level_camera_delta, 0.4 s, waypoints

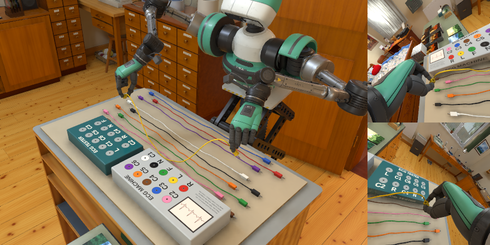R -215 616 1127, -11 99 -4, -91 -11 -41, 0, tips 16 37 124, 16 59 125, 6 45 63, -10 43 56, -22 42 51. L 165 606 790, -7 99 -9, 49 11 86, 0, tips 16 -37 124, 16 -59 125, 7 -45 63, -10 -42 56, -22 -42 51. Camera 1613, 1 55 83, 100 -2 0

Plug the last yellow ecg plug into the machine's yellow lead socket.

R487487379456514480500t503525489i505474488m500500500r500500500l500500500 L402488485523486541501t503475489i504524489m500500500r499499500l500500500
